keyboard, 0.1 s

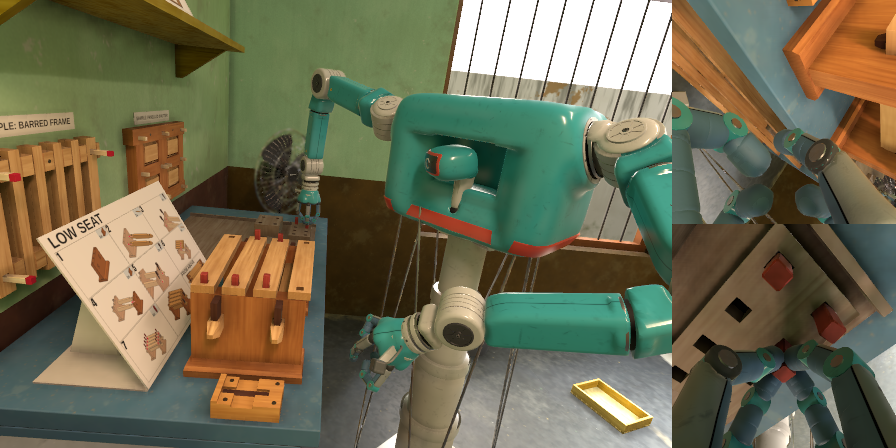R -63 451 1404, 0 100 0, 100 0 2, 6, tips 0 -9 122, 9 0 122, 0 10 122, -10 0 122. L 79 425 576, -61 68 40, -79 -52 -32, 6, tips 0 0 123, 19 0 91, 0 -19 91, -19 0 91. Base. Camera 505, 3 31 95, 99 -10 0

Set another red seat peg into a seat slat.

R> x6 thumb 0 -1 1 L> x1
